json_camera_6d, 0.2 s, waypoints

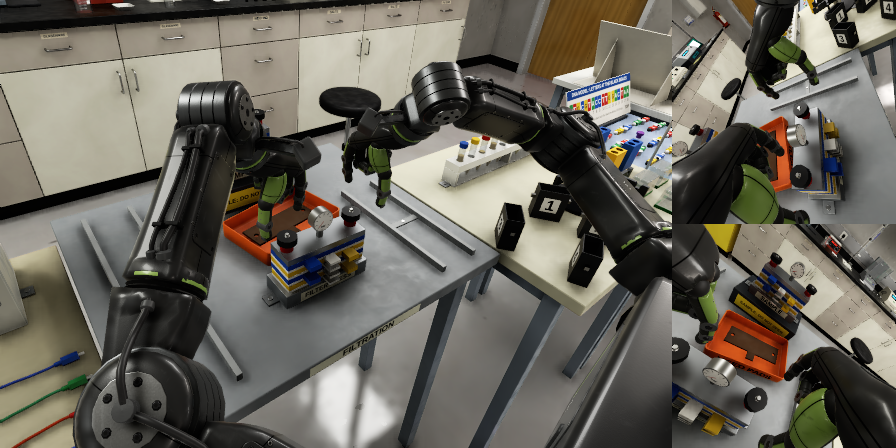R 48 -62 740, -7 80 60, -59 -52 62, 47, tips 15 4 124, 15 89 125, 6 43 74, -9 40 66, -21 39 60. L -80 -11 655, -7 80 60, -44 51 -74, 48, tips 15 -4 124, 16 -90 126, 6 -44 74, -10 -40 66, -21 -39 59. Camera 564, 7 -80 -59
{"right": {"position": [0.048, -0.062, 0.740], "rotation": [-0.806, 0.306, -0.507, -0.588, -0.519, 0.621], "gripper": 0.047, "thumb": [0.015, 0.004, 0.124], "index": [0.015, 0.089, 0.125], "middle": [0.006, 0.043, 0.074], "ring": [-0.009, 0.040, 0.066], "little": [-0.021, 0.039, 0.060]}, "left": {"position": [-0.080, -0.011, 0.655], "rotation": [0.894, 0.313, -0.320, -0.443, 0.513, -0.735], "gripper": 0.048, "thumb": [0.015, -0.004, 0.124], "index": [0.016, -0.090, 0.126], "middle": [0.006, -0.044, 0.074], "ring": [-0.010, -0.040, 0.066], "little": [-0.021, -0.039, 0.059]}}

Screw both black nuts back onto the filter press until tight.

{"right": {"position": [0.066, -0.071, 0.735], "rotation": [-0.716, 0.374, -0.589, -0.694, -0.470, 0.545], "gripper": 0.047, "thumb": [0.015, 0.004, 0.124], "index": [0.015, 0.089, 0.125], "middle": [0.006, 0.044, 0.074], "ring": [-0.009, 0.040, 0.066], "little": [-0.021, 0.040, 0.059]}, "left": {"position": [-0.084, -0.009, 0.635], "rotation": [0.939, 0.252, -0.235, -0.338, 0.544, -0.767], "gripper": 0.048, "thumb": [0.015, -0.004, 0.124], "index": [0.015, -0.090, 0.126], "middle": [0.006, -0.043, 0.073], "ring": [-0.010, -0.040, 0.066], "little": [-0.021, -0.039, 0.059]}}
